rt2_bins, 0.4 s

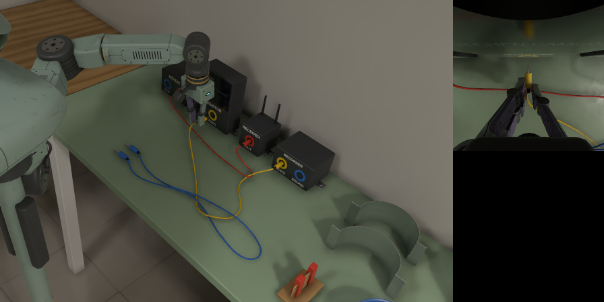R 748 -158 56, 12 -4 -99, -31 -95 0, 11. Base. Camera -264 -653 915, 71 27 -65, 45 -89 12

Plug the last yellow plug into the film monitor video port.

0 128 128 128 127 127 128 255 128 128 128
